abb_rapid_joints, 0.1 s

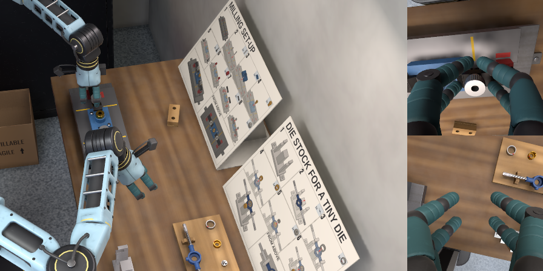R joints 82 54 -80 127 -113 83 -30, 463 -139 1036, 42 10 -90, 24 -97 1, 38, tips 19 -27 131, 19 27 131, -19 27 131, -19 -27 131. L joints 93 67 -105 121 -95 79 139, 400 251 945, 0 0 -100, 10 99 0, 3, tips 19 9 131, 19 -9 132, -19 -26 131, -19 26 131. Torso joints 739. Base. Camera 224 -1083 2387, 24 60 -76, 96 -28 8
T_ROB_R: MoveAbsJ [82.4,54.0,-80.2,127.4,-113.3,82.8,-30.4], vmax, fine, tool0;
T_ROB_R: g_MoveTo 37.6;
T_ROB_R: Set_thumb [18.6,-27.0,131.2];
T_ROB_R: Set_index [18.6,26.8,131.1];
T_ROB_R: Set_middle [-18.6,26.6,130.9];
T_ROB_R: Set_ring [-18.6,-26.9,131.1];
T_ROB_L: MoveAbsJ [93.0,66.8,-104.8,121.2,-95.4,79.1,138.8], vmax, fine, tool0;
T_ROB_L: g_MoveTo 2.5;
T_ROB_L: Set_thumb [18.6,9.4,130.7];
T_ROB_L: Set_index [18.6,-9.4,131.5];
T_ROB_L: Set_middle [-18.6,-25.7,131.1];
T_ROB_L: Set_ring [-18.6,25.6,131.2];
Set_torso [738.6];
Set_base [0.0,0.0,0.0];

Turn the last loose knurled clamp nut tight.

T_ROB_R: MoveAbsJ [82.3,54.0,-80.2,127.4,-113.4,82.8,-30.4], vmax, fine, tool0;
T_ROB_R: g_MoveTo 38.1;
T_ROB_R: Set_thumb [18.6,-27.4,130.5];
T_ROB_R: Set_index [18.6,27.1,131.2];
T_ROB_R: Set_middle [-18.6,27.4,131.3];
T_ROB_R: Set_ring [-18.6,-27.1,131.2];
T_ROB_L: MoveAbsJ [92.2,65.5,-104.2,121.2,-95.5,79.1,165.1], vmax, fine, tool0;
T_ROB_L: g_MoveTo 2.8;
T_ROB_L: Set_thumb [18.6,9.2,130.6];
T_ROB_L: Set_index [18.6,-9.3,131.5];
T_ROB_L: Set_middle [-18.6,-25.8,131.1];
T_ROB_L: Set_ring [-18.6,25.4,131.1];
Set_base [-0.1,0.1,0.0];
